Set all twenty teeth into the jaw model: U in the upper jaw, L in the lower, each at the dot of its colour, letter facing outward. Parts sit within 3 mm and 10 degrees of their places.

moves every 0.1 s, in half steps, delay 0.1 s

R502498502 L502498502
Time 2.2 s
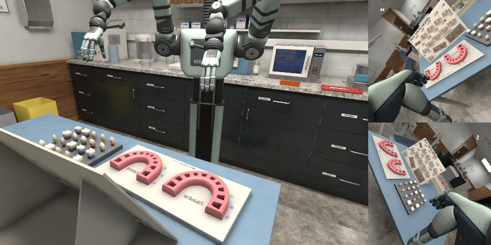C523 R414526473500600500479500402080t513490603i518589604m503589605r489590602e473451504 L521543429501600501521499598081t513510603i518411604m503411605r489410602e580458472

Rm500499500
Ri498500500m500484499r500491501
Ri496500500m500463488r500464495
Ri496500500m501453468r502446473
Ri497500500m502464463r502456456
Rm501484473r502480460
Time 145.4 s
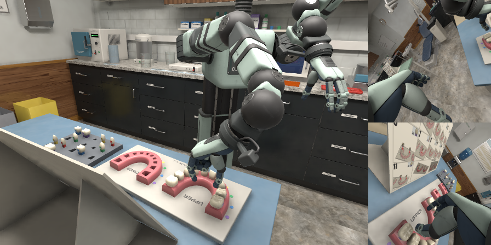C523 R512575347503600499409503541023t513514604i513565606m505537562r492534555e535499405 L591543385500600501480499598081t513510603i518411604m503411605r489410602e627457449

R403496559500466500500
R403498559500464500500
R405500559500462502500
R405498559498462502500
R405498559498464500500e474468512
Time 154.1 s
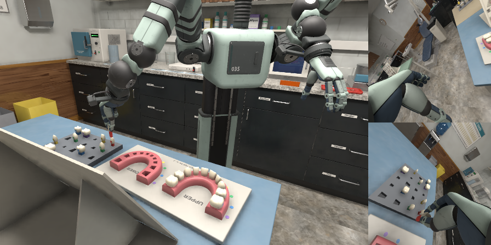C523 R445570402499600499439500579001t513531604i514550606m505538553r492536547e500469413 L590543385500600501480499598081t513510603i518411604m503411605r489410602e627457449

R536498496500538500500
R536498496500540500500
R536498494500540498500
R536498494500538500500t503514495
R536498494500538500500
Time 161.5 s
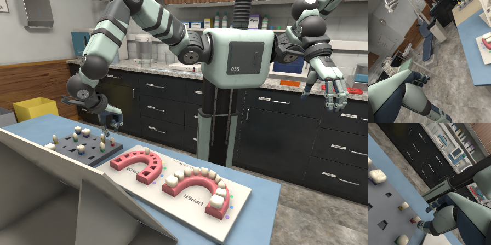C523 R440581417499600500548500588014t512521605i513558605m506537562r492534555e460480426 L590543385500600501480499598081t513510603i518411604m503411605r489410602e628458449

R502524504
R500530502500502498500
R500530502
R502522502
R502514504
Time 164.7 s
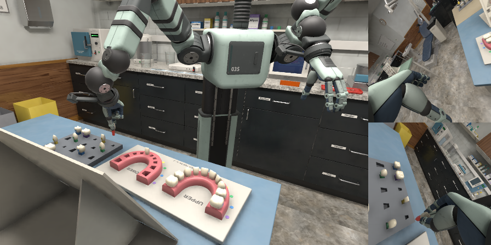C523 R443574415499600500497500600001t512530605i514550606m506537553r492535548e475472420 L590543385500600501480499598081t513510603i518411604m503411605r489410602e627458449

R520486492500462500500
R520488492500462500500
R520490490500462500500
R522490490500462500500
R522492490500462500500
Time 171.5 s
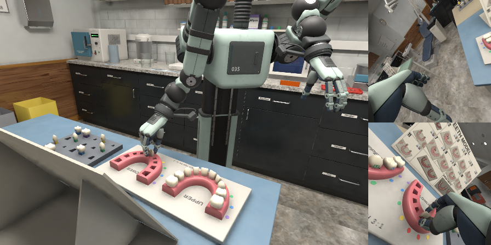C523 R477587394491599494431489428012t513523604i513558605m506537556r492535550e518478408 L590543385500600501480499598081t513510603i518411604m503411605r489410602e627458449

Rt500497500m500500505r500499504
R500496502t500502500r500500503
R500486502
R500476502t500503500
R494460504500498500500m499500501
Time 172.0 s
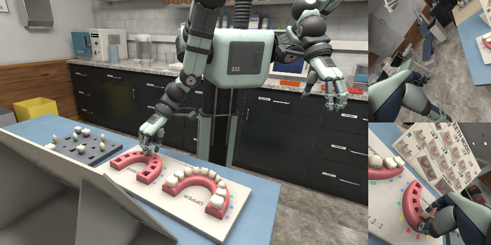C523 R477586394491599494431489428015t513519604i513558606m506537561r492534555e517476409 L590543385500600501480499598081t513510603i518411604m503411605r489410602e627458449

R482448506
R450450513502496500500
R420462521502494498500
R402480529502492496500
R396494533502490496500e333484594
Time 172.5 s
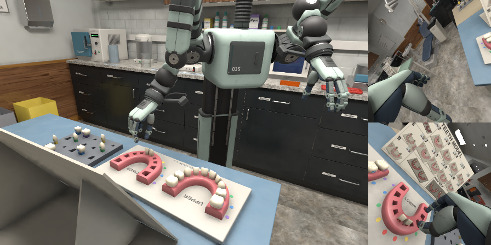C523 R464574397492600495433491426014t513521604i513558606m505537562r492534555e487460426 L591543385500600501480499598081t513510603i518411604m503411605r489410602e627458449

R394500533502490498500e383500577
R396498531502490500500e432508547
R396496531502490500500e460514518
R396496531502490498500e472522496
R394498531502490498500e474534478
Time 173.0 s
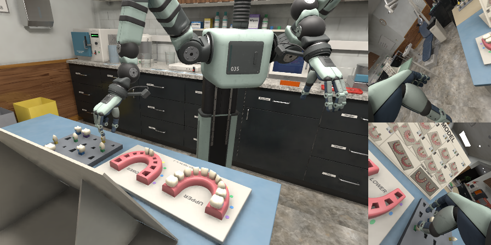C523 R439575404495600496439494421014t513521604i513558606m505537562r492534555e469461438 L590543386500600501480499598081t513510603i518411604m503411605r489410602e628458449

R392498533502490498500e472544470
R394498533502492498500e462548482
R396498531502492498500e448544509
R396498531502492498500e442544525
R400500531500492496500e444556517
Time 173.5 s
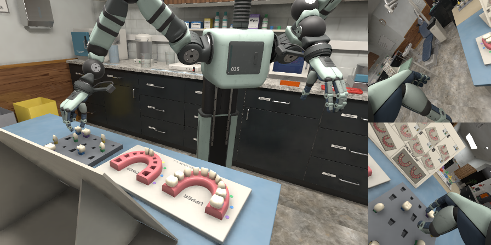C523 R408575413498600499447498415014t513521604i513558606m505537562r492534555e456474436 L590543385500600501480499598081t513510603i518411604m503411605r489410602e628458449

R412506529500492498500e448558517
R428512521502494500500
R454518512500496500500
R476520510
R492518506
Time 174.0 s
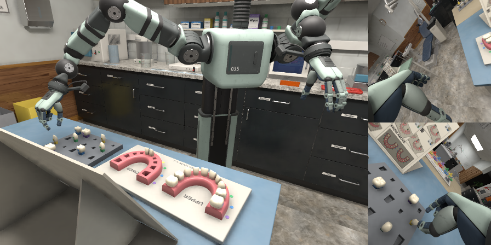C523 R389578419500600500452500412014t513521604i513558606m505537562r492534555e446486441 L590543385500600501480499598081t513510603i518411604m503411605r489410602e628458448

R500514502500500500500
hold
hold
hold
hold
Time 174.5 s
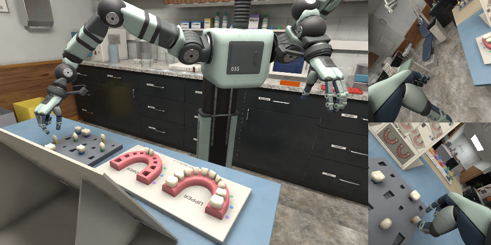C523 R388581419500600500452500412014t513521604i513558606m505537562r492534555e445487442 L590543385500600501480499598081t513510603i518411604m503411605r489410602e628458448

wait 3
R502512504
R502524504
R500532504
R500530504498500502500
R502524504
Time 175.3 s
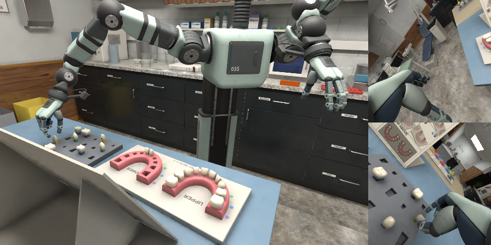C523 R388586419500600500452500412014t513521604i513558606m505537562r492534555e443491442 L590543385500600501480499598081t513510603i518411604m503411605r489410602e628458448

R502514502
hold
R502500502
hold
R502498502
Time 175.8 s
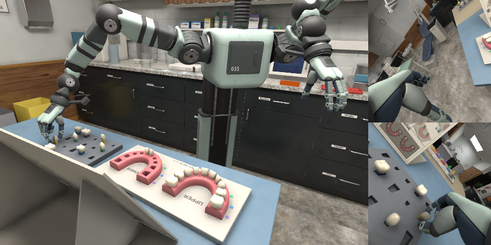C523 R388590419500600499452499412014t513521604i513558606m505537562r492534555e442493443 L590543385500600501480499598081t513510603i518411604m503411605r489410602e628458448

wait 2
Rt500502500i500495499
Rt500504501i500494500
Rt500504500
Rt500504500i500495500
Rt500505500i501494500
Ri501494500
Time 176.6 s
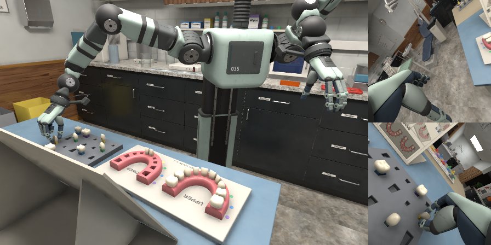C523 R388589419500600499452499412006t513525604i513551606m505537562r492534555e442493443 L590543385500600501480499598081t513510603i518411604m503411605r489410602e628458448

Rt500505500
Rt500505498i500494498
Rt501510496i501489495m501500498r500500498
Rt502514494i503485493m501500497
R502490502r500500497
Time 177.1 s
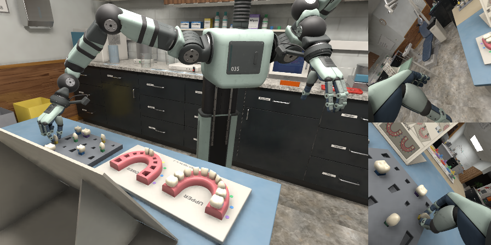C523 R388589419500600499452499412003t513527605i513548606m505537562r492534555e442493443 L590543385500600501480499598081t513510603i518411604m503411605r489410602e628458448

R502474502t501515496i502486495m500500497
R506456502500508500500m500500497r500500498
R510444502500520500500t502514496r500500498
R516442498500530500500m500500497r500500498
R526448496500536500500
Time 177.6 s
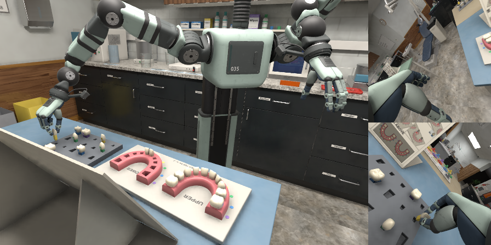C523 R388582419499600499446499416002t512528604i513548606m506537557r492534551e446486440 L590543385500600501480499598081t513510603i518411604m503411605r489410602e628458448

R532460494500538500500m500500498r500500498
R536472492500538500500m500500498r500500498
R540480492500538500500
R542486492502538500500
R544490492502538500500m500501499r500501499
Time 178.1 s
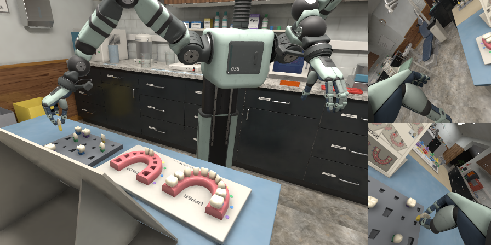C523 R397572417499600499421499439002t512528604i513548606m506537554r492534548e460473432 L590543385500600501480499598081t513510603i518411604m503411605r489410602e628458448

R544492492500538500500
R544494492500538500500
R544498492500538498500
R544498492500538500500r499501499
R544498492500538500500
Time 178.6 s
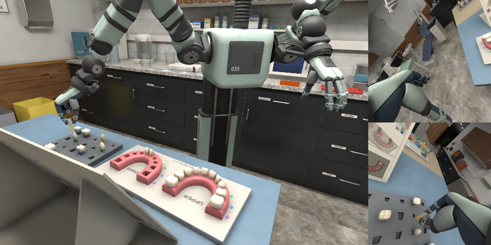C523 R409571413500600500403500474002t512528604i513548606m506538553r492535548e478468421 L590543385500600501480499598081t513510603i518411604m503411605r489410602e627458448

R544498492500540500500
R544498490500540500500
R544498490500538500500
R544498492500538500500
R544498492500538500500
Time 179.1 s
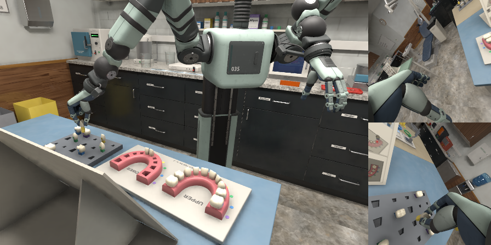C523 R419570410499600500400499506002t512528604i513548606m506538553r491536547e490468416 L590543385500600501480499598081t513510603i518411604m503411605r489410602e627457449

R544498492500538500500
R544498490500540500500
R544498490500540500500
R544498492500538500500
R542498492500538500500
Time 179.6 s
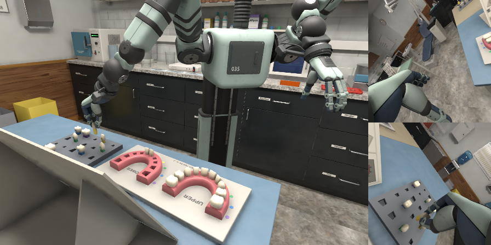C523 R431570407499600500409499542002t512528604i513548606m506538553r491536547e500469413 L590543385500600501480499598081t513510603i518411604m503411605r489410602e627457449

R542498492500538500500
R544498490500538500500
R544498490500538500500
R544498492500538500500
R544498492500538500500
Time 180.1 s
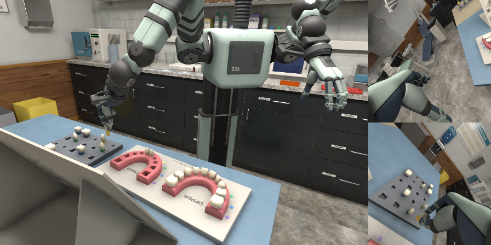C523 R442570404499600500429499571002t512528604i513548606m506538553r491536547e503470413 L590543385500600501480499598081t513510603i518411604m503411605r489410602e627457449

R542498492500538500500
R542498492500538498500
R544498492500538500500
R544498490500538500500
R544498490498538500500
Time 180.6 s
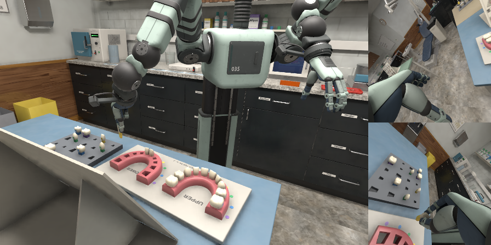C523 R454570401499600500459499591002t512528604i513548606m506538553r491536547e500470413 L590543385500600501480499598081t513510603i518411604m503411605r489410602e627457449

R548502492498538500500
R550506489500538500500
R546514490500536500500
R538528492500532498500
R526534498500522498500
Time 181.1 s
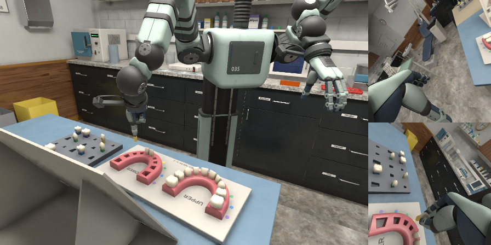C523 R466572398498600500493500600002t512528604i513548606m506538553r491536547e493471413 L590543385500600501480499598081t513510603i518411604m503411605r489410602e627457449

R512532502
R504522502
R502514502
R502508502
hold
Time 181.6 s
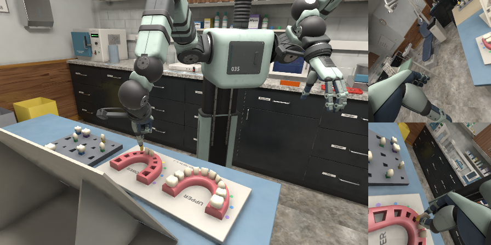C523 R469579397499600501502499600002t512528604i513548606m506538553r491536547e489476411 L590543385500600501480499598081t513510603i518411604m503411605r489410602e627457449

hold
hold
hold
Rt503514495
hold
hold
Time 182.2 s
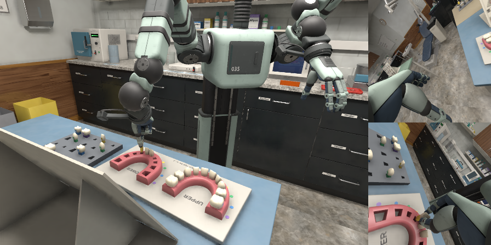C523 R469580397499600500502500600002t513528604i513548606m506538553r491536547e488476411 L590543385500600501480499598081t513510603i518411604m503411605r489410602e627457449

R502500504502502502500
R502504504506502502500
R502508504
R500512502
R500516502
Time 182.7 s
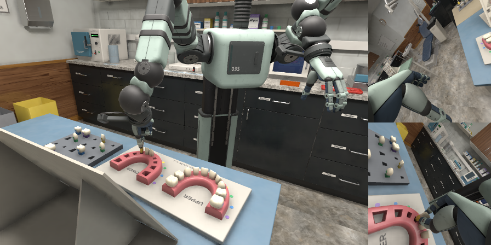C523 R469582397499600503503497600002t514528604i513548606m506538553r491536547e489478409 L590543385500600501480499598081t513510603i518411604m503411605r489410602e627457449

R502518502
R502518504
R502516504
R502510502
R502504502
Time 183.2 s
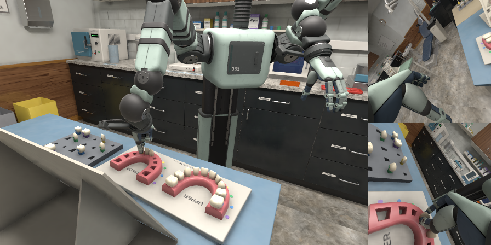C523 R469587397499600503503497600002t514528604i513548606m506538553r491536547e488482408 L590543385500600501480499598081t513510603i518411604m503411605r489410602e627457449

hold
hold
Rt501510497i502489496
Rt500504499i500496499
Rt500499500i500501500
hold
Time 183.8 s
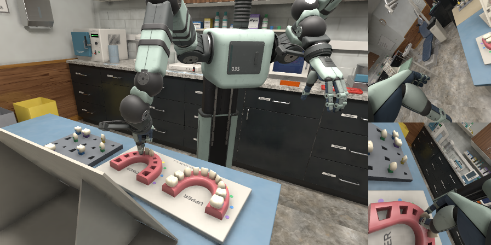C523 R469587397499600503503497600003t514528604i513548606m506538553r491536547e488482407 L590543385500600501480499598081t513510603i518411604m503411605r489410602e627457449

Rt500499500i500501500
hold
Rt500497500i499503500
Rt500493500i499508499m500499502r500499502
Rm500500503r501498505
Rt500496500m500499506r501498507
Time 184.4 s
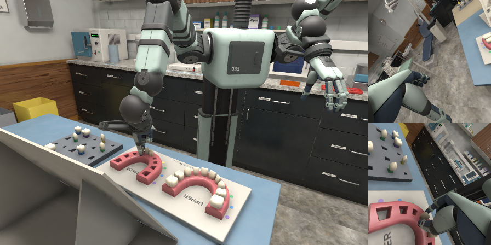C523 R469587397499600503503497600011t513522605i513554605m506538554r491535548e488482407 L590543385500600501480499598081t513510603i518411604m503411605r489410602e627457449

Rt499500500i500502500m500500503
Rm500498504r500500504
Rm499499503
R500488504
R500474504m500500502
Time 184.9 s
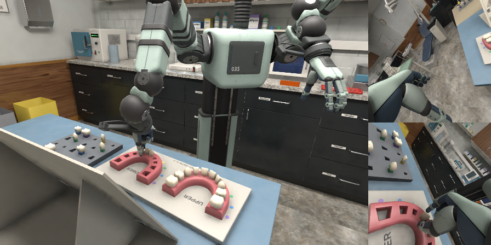C523 R469587397499600503503497600014t512521605i512558605m505536560r492534555e488482407 L590543385500600501480499598081t513510603i518411604m503411605r489410602e627457449

R494456506500504502500
R484446514500508502500m500501502
R456452530498516500500
R431466549498524500500
R413482559498528500500e448490531
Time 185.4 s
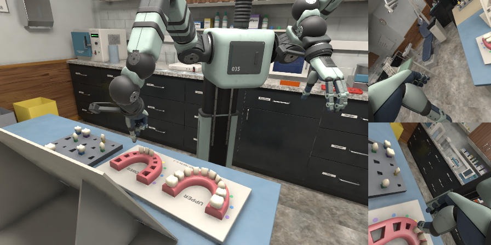C523 R462576401499600502512498599014t512521605i513558605m505537562r492534555e486474413 L591543385500600501480499598081t513510603i518411604m503411605r489410602e627457449

R407492561498528500500
R407498561498528500500
R411500559498528502500
R421504555498528502500
R434510547498524500500
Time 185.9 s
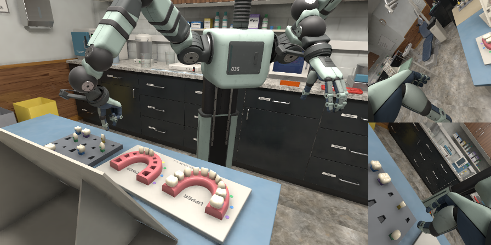C523 R438575417499600501537500593014t512521605i513558605m505537563r492534555e470474421 L590543385500600501480499598081t513510603i518411604m503411605r489410602e627458449

R456518532498518500500
R478524518498512502500
R492520508
R500514502
R502506500500500500500
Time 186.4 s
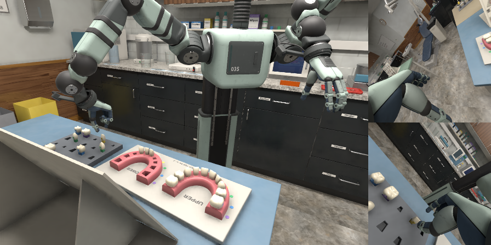C523 R429580423499600500549501587014t512521605i513558605m505537563r492534555e460479426 L590543385500600501480499598081t513510603i518411604m503411605r489410602e628458449

hold
hold
R502498504
hold
hold
